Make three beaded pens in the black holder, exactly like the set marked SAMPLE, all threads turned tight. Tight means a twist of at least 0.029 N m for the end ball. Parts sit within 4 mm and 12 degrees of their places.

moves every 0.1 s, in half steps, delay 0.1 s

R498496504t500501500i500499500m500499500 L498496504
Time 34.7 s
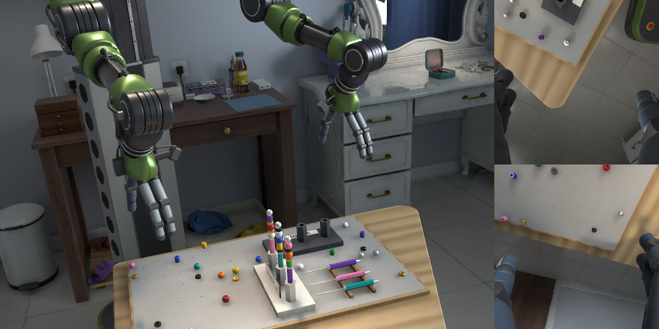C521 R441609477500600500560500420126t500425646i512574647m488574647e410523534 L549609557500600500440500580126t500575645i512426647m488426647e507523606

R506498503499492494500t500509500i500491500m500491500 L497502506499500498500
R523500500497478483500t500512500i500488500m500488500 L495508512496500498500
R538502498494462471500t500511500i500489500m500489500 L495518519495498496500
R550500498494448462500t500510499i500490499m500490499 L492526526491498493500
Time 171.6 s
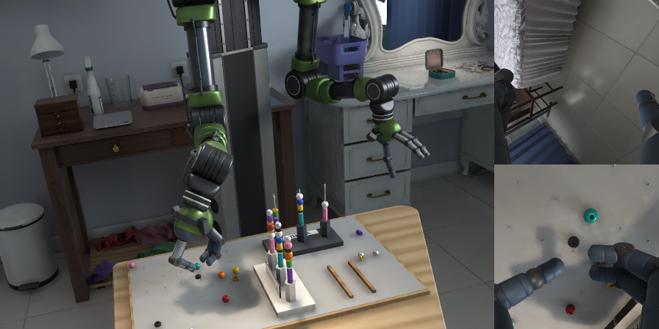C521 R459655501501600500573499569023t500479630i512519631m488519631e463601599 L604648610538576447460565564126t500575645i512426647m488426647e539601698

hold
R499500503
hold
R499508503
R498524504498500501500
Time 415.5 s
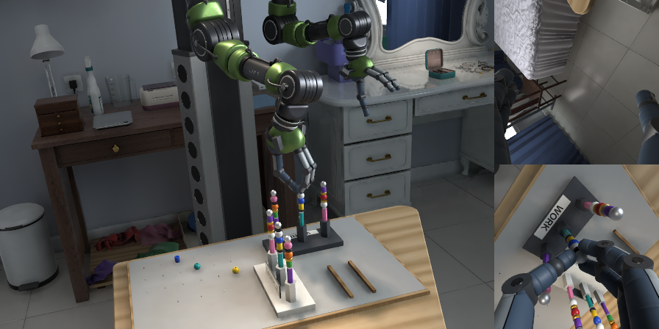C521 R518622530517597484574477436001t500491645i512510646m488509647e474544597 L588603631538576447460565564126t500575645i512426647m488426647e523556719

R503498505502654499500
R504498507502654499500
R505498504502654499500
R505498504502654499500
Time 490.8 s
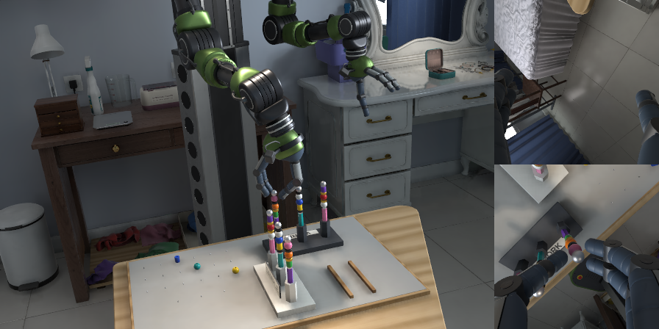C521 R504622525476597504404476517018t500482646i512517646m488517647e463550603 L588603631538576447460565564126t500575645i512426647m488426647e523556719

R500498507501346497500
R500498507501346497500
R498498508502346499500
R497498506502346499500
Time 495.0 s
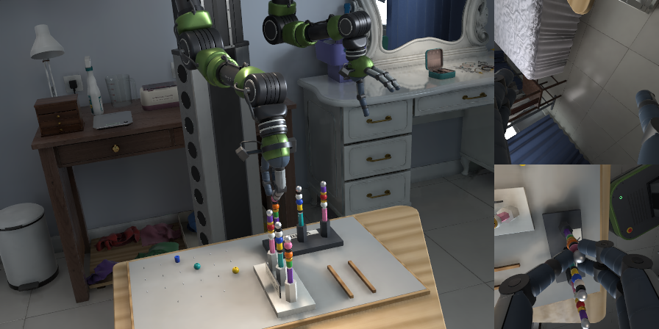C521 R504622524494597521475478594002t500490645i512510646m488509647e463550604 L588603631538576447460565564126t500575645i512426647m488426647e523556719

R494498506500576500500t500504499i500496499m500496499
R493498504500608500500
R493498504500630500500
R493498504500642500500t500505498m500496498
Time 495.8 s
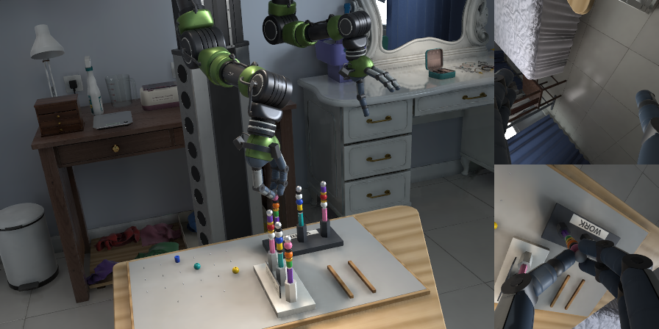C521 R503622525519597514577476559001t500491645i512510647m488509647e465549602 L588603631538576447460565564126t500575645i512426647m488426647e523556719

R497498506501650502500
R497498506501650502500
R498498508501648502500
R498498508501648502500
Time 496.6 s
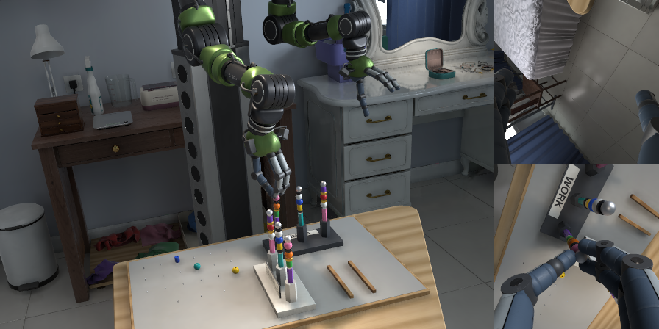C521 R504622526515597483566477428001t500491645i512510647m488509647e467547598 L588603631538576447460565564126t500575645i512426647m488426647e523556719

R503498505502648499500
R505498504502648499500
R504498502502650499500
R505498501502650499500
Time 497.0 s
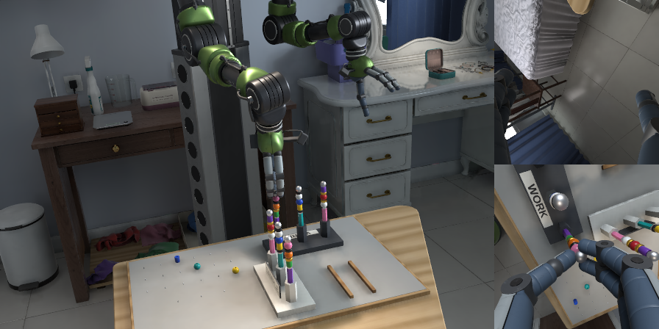C521 R504622526496597477486476404001t500491645i512510647m488509647e465547598 L588603631538576447460565564126t500575645i512426647m488426647e523556719

R504498500502650499500
R504498500502650499500
R502498499501650497500
R502498499501650497500
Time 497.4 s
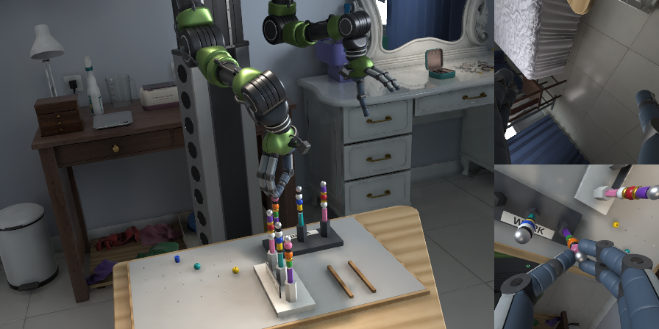C521 R504622526481597487421477443001t500491645i512510647m488509647e464548600 L588603631538576447460565564126t500575645i512426647m488426647e523556719

R501498497499650498500
R501498497499648498500
R501498497499640498500
R501498497499626498500
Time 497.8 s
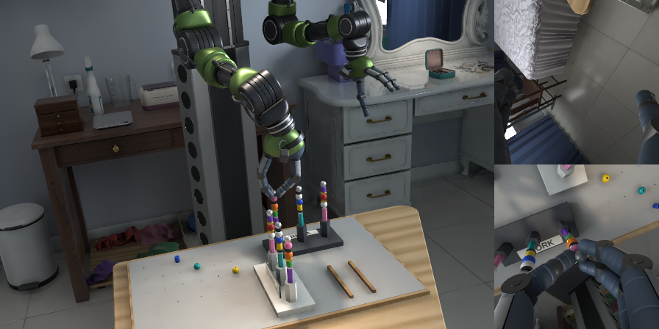C521 R504622525477597504404476516001t500491645i512510647m488509647e463550603 L588603631538576447460565564126t500575645i512426647m488426647e523556719

R501498497499596498500
R501498497497560499500
R500498500
hold
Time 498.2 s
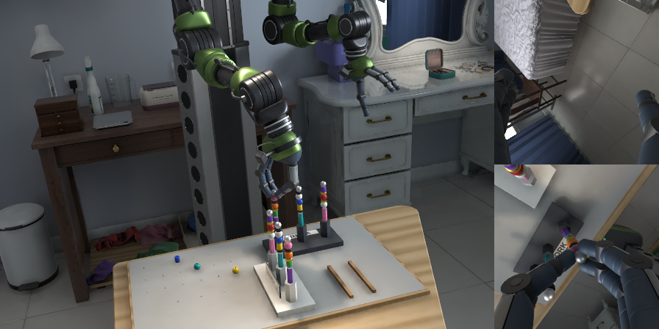C521 R504622525482597514422477558001t500491645i512510647m488509647e463550604 L588603631538576447460565564126t500575645i512426647m488426647e523556719

hold
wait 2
Rt500504499i500496499m500497499
Rt500498499i500501499m500501499
Rt500492500i500506500m500506500
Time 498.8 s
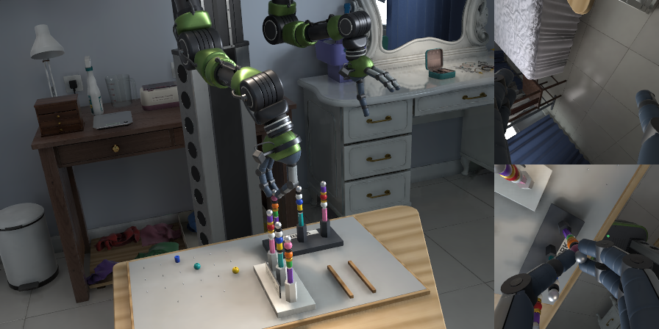C521 R505622525483597514425477562002t500491645i512510647m488509647e463551604 L588603631538576447460565564126t500575645i512426647m488426647e523556719

Rt500491500i500507500m500508500
Rt500492501i500507501m500508501
Rt500496500i500504500m500504500
Rt500499500i500501500
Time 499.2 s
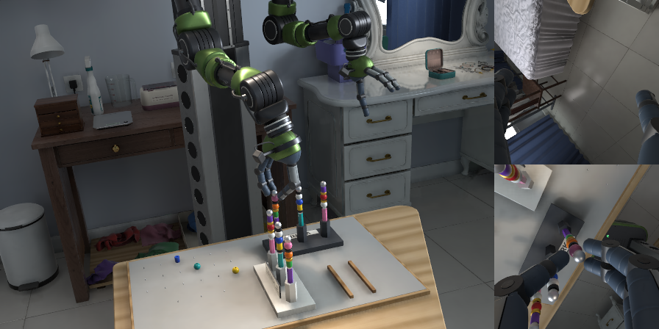C521 R504622525482597514425477562018t500482645i512517647m488517647e463551604 L588603631538576447460565564126t500575645i512426647m488426647e523556719

hold
R499498503500484500500
R500498504500456500500
R501498506500422500500
R501498506500390500500
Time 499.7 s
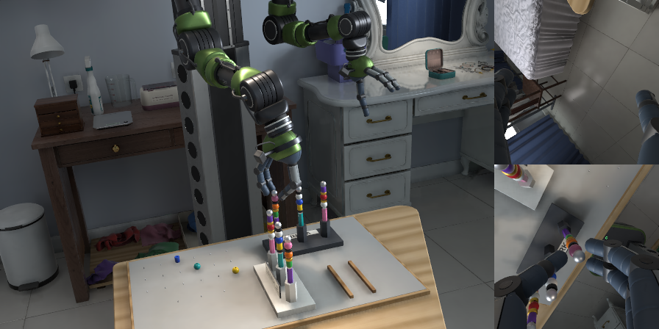C521 R504622525481597512418477553019t500481645i512518647m488517646e463550604 L588603631538576447460565564126t500575645i512426647m488426647e523556719

R500498507500370500500
R500498507502358499500
R500498507501352497500
R500498507501350497500
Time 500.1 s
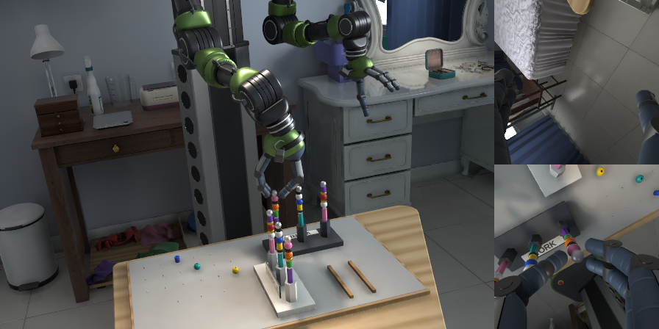C521 R504622526476597498403476491019t500481645i512518647m488517646e463549602 L588603631538576447460565564126t500575645i512426647m488426647e523556719

R498500508501348497500
R498498508502348499500
R497498506502350499500
R496498505503350501500
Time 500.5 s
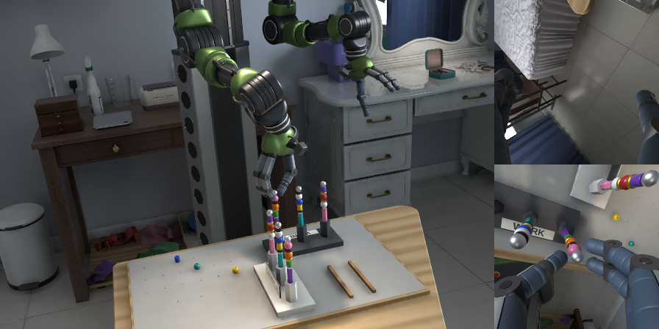C521 R504623526486597481440476424019t500481645i512518647m488517646e464548599 L588603631538576447460565564126t500575645i512426647m488426647e523556719

R494498506503350501500
R493498504503350501500
R492498502503350501500
R494498501501350502500
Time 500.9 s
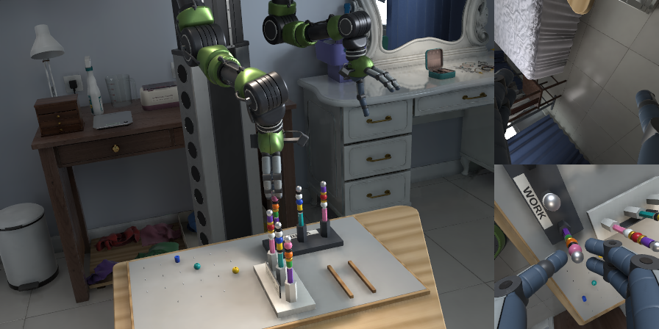C521 R503623526501597477503477403019t500481645i512518647m488517646e466547598 L588603631538576447460565564126t500575645i512426647m488426647e523556719

R494498501501350502500
R496498500501348502500
R495498499501348502500
R496498498501348502500
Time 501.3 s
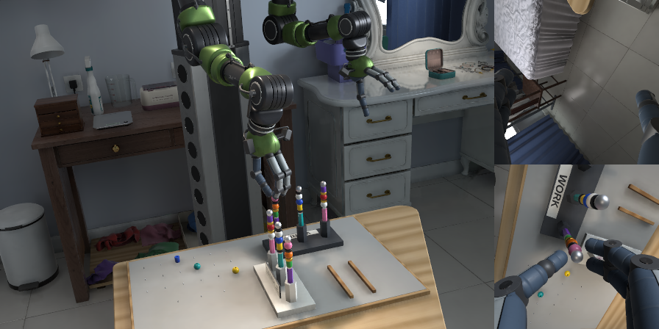C521 R503622526517597484571477434019t500481645i512518647m488517646e467547598 L588603631538576447460565564126t500575645i512426647m488426647e523556719

R496498498500350504500
R498498497500350507500
R499498498497350511500
R502498499492348514500
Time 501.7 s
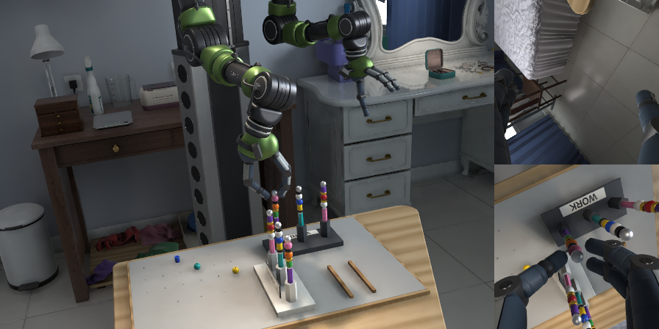C521 R503622525522598504596478515019t500481645i512518647m488517646e467548600 L588603631538576447460565564126t500575645i512426647m488426647e523556719

R502498499488348514500
R503498501483350515500
R503498501481350511500
R504498502477350509500
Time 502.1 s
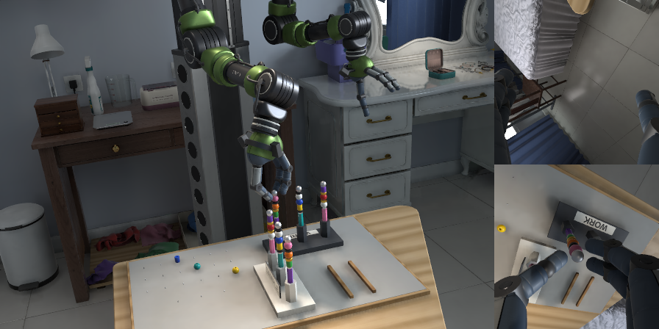C521 R504623525508599511557486581019t500481645i512518647m488517646e464551607 L588603631538576447460565564126t500575645i512426647m488426647e523556719

R501498502477358504500
R501498502479374501500
R500498500483404499500
R500498500489442497500
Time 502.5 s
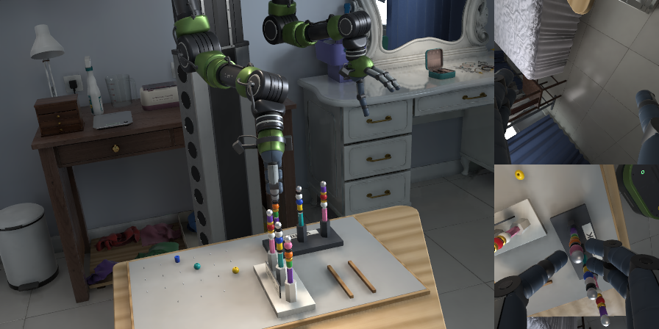C521 R504623525499600504487496599019t500481645i512518647m488517646e459555615 L588603632538576447460565564126t500575645i512426647m488426647e523556719

hold
hold
hold
R499498503500498500500
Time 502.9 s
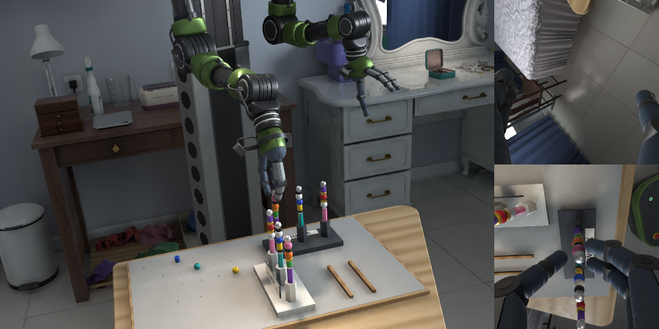C521 R504623525500600500469500595019t500481645i512518647m488517646e457555617 L588603631538576447460565564126t500575645i512426647m488426647e523556719

hold
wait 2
Rt500504500i500495500m500495500
hold
Rt500504500i500495500
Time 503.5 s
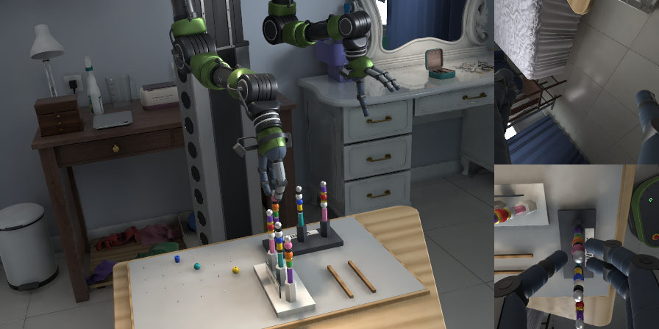C521 R504622525500600500469500595015t500483645i512516647m488515647e457555617 L588603631538576447460565564126t500575645i512426647m488426647e523556719

Rt500504500i500495500m500495500
Rt500504500i500495500m500495500
Rt500504500i500495500m500495500
Rt500504500i500494500m500495500
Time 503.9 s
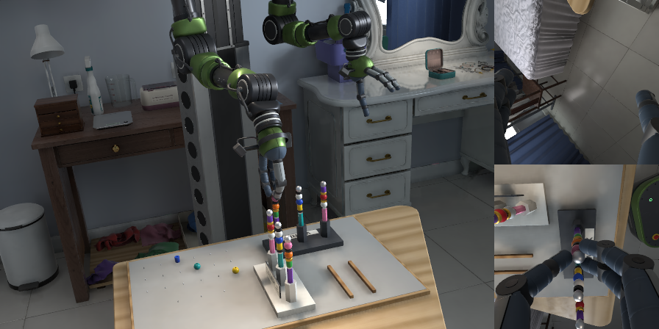C521 R504622525500600500469500595005t500488645i512510647m488510647e457555617 L588603631538576447460565564126t500575645i512426647m488426647e523556719

Rt500501500i500497500m500499500
Rt500503498i500497498m500498498
Rt500505497i500496497m500496497
R498498501500514500500i500497498m500496498
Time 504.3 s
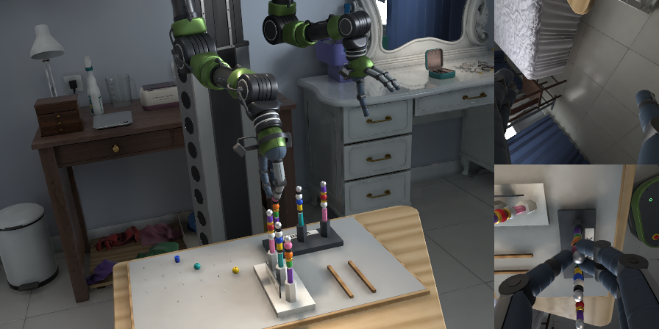C521 R504622525500600500469500595003t500488645i512508647m488509646e457555617 L588603631538576447460565564126t500575645i512426647m488426647e523556719

R498498501500538500500t500506498i500496498m500496499
R497498502500570500500t500505499
R497498502500600500500
R497498502498622501500i500496499
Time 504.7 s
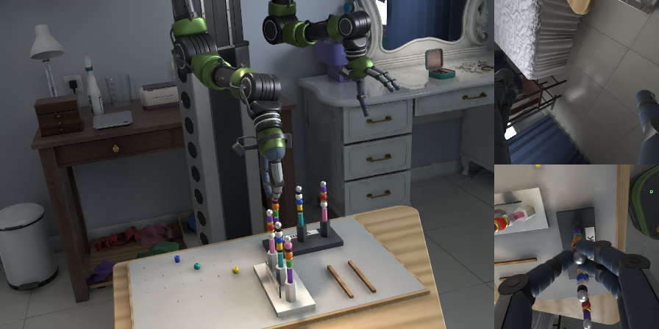C521 R504623525500600501490499599001t500489645i512508646m488508646e459555616 L588603631538576447460565564126t500575645i512426647m488426647e523556719

R497498499498634501500
R497498499497638502500
R497496499497640502500
R498496501498640501500
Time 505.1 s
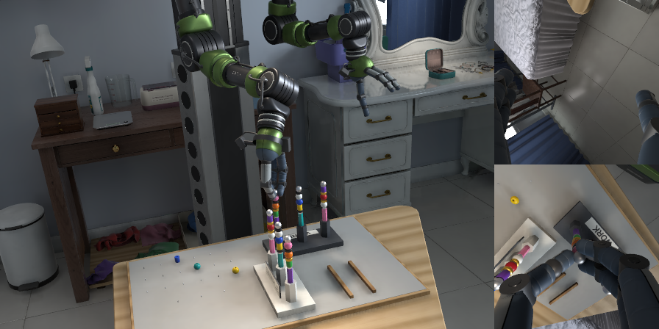C521 R503623525501600501547499588001t500490645i512508647m488508646e464553611 L588603632538576447460565564126t500575645i512426647m488426647e523556719

R498496501498640501500
R497496502499630503500
R497496502501616502500
R497496502501588502500
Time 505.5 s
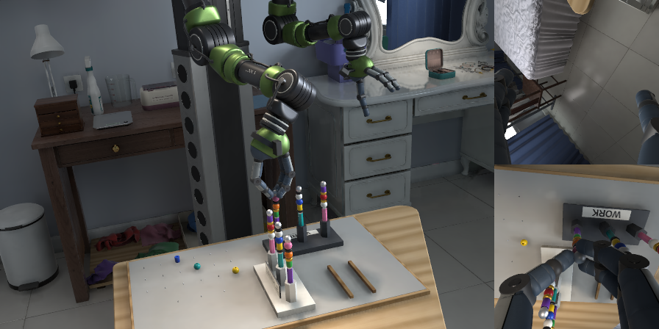C521 R503623525501600499597499526001t500490645i512508647m488508646e473545598 L588603631538576447460565564126t500575645i512426647m488426647e523556719

R498496504501554502500
hold
hold
hold
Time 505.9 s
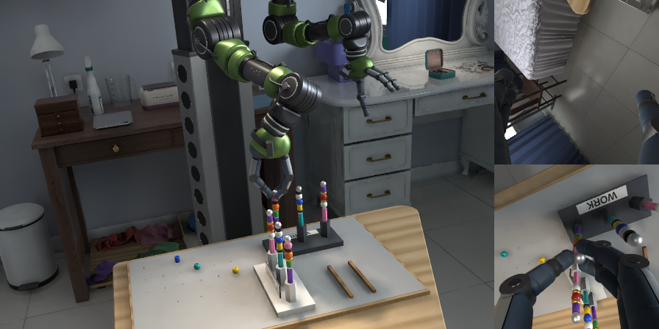C521 R503623525500600500600500496001t500490645i512508647m488508647e475542594 L588603631538576447460565564126t500575645i512426647m488426647e523556720

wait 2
Rt500502499i500498499m500498499
Rt500500499i500499500m500499500
Rt500498500i500502500m500502500
Rt500497500i500503500m500503500
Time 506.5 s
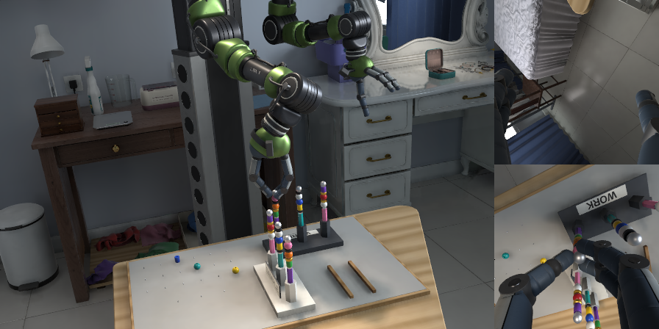C521 R503622525500600500600500495003t500488645i512509647m488509647e475542594 L588603631538576447460565564126t500575645i512426647m488426647e523556720

R498498501t500496500i500504500m500504500
Rt500494500i500509500m500508500
Rm500508500
Ri500505500m500505500
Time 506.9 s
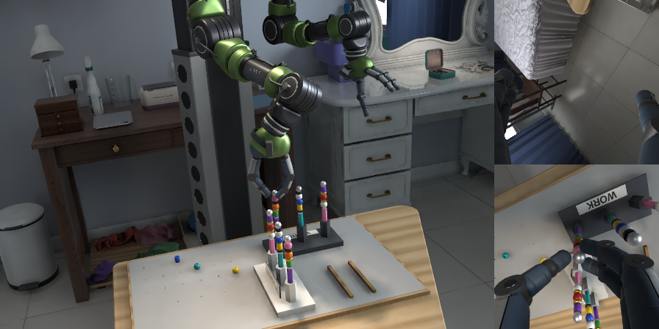C521 R503622525500600500600500495014t500483645i512515647m488515647e475542594 L588603631538576447460565564126t500575645i512426647m488426647e523556719

hold
hold
R499498503500486500500
R500498500500462500500
R500500500500430500500
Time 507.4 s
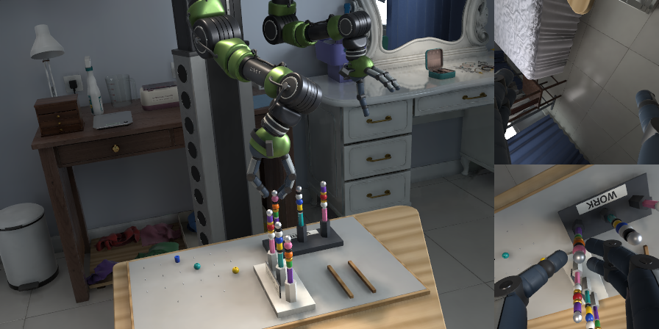C521 R503622525500600500600500498019t500481645i512518647m488518647e475543595 L588603631538576447460565564126t500575645i512426647m488426647e523556719

R500498500500400500500
R500498500500380500500
R500498500498368501500
R498498501497364499500
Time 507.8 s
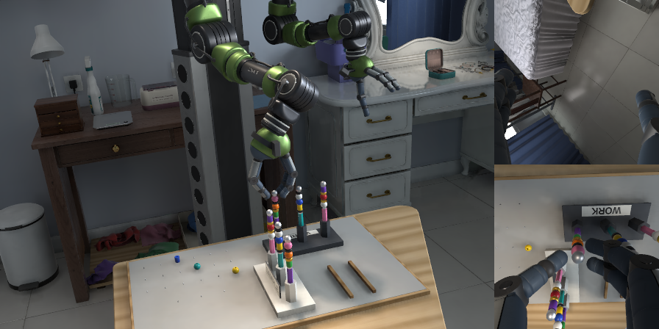C521 R504623525500600501588499547019t500481645i512518647m488518647e470549604 L588603631538576447460565564126t500575645i512426647m488426647e523556719

R498498501497362499500
R498498501497362499500
R500496500497362499500
R502496499497370499500
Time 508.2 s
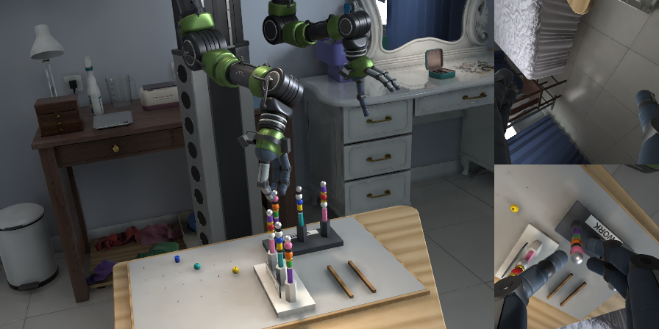C521 R504623525500600502534498594019t500481645i512518647m488518647e462554613 L588603632538576447460565564126t500575645i512426647m488426647e523556719

R501496497496384498500
R501496497495412499500
R499498498496446498500
hold
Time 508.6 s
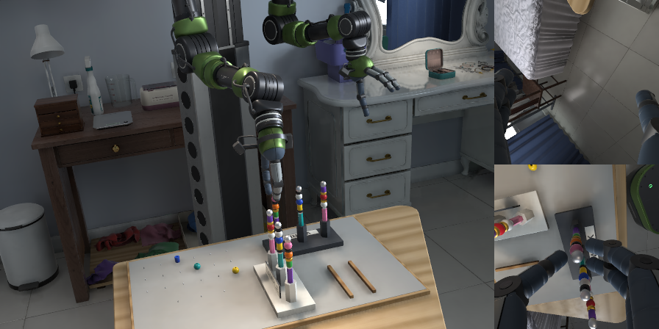C521 R504622525500600501476499597019t500481645i512518647m488518647e458555616 L588603631538576447460565564126t500575645i512426647m488426647e523556719

hold
hold
hold
hold
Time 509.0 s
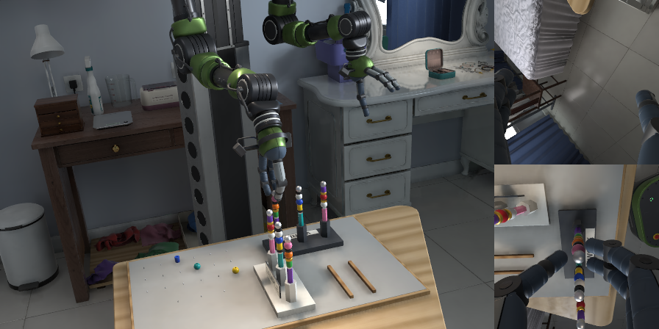C521 R504622525500600500469500595019t500481645i512518647m488518647e457555617 L588603631538576447460565564126t500575645i512426647m488426647e523556719

Rt500505500i500494500m500495500
hold
Ri500494500m500495500
Rt500505500i500494499m500494500
Rt500505500i500494500m500494500
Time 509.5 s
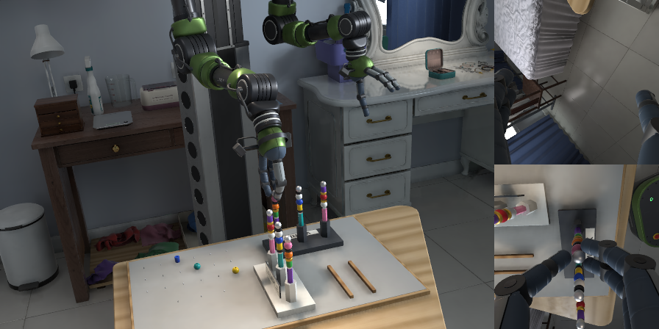C521 R504622525500600500469500595009t500486645i512512647m488513647e457555617 L588603631538576447460565564126t500575645i512426647m488426647e523556719

Rt500505500i500494500m500494500
Rt500499500i500499500m500494500
Rt500503498i500497498m500497498
Rt500507497i500495497m500496497
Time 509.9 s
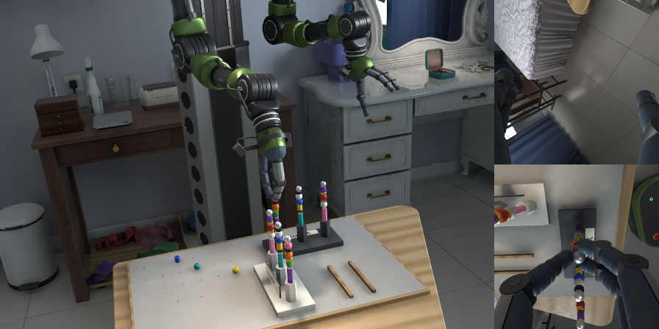C521 R504622525500600500469500595004t500488646i512509648m488508648e457555617 L588603631538576447460565564126t500575645i512426647m488426647e523556719

Rt500508497m500498498
R498498504t500506498i500497499
R497498506i500496499m500497499
R496498509498512501500i500496498
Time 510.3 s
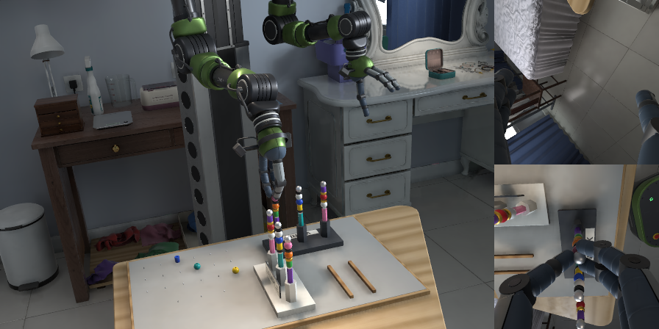C521 R504622525500600500469500595001t500490645i512508647m488509646e457555617 L588603631538576447460565564126t500575645i512426647m488426647e523556719

R497498506500536500500
R499498505500560500500m500496498
R499498503500578500500
R501498502498588501500
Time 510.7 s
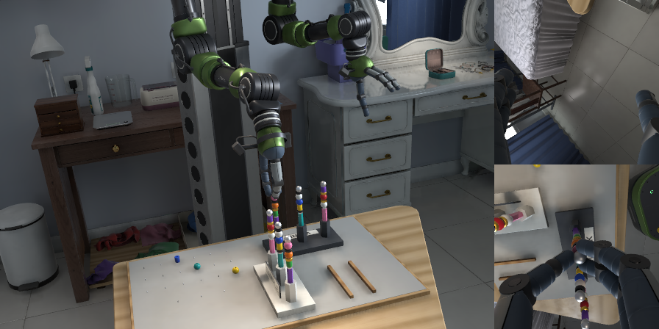C521 R504622526500600500488500599001t500490645i512508646m488508646e458555617 L588603631538576447460565564126t500575645i512426647m488426647e523556719

R500496500498592501500
R500496500498594501500t500505498i500496499
R500496500498594501500m500496499
R500496500498594501500t500506498
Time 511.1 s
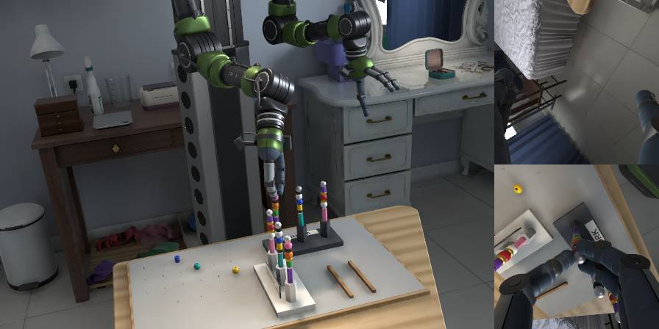C521 R504622526500600500535500594001t500490645i512508646m488508646e463553613 L588603631538576447460565564126t500575645i512426647m488426647e523556719

R500498500500594500500i500495498m500495498
R500498500500594500500
R500498500500594500500
R500496500501594502500
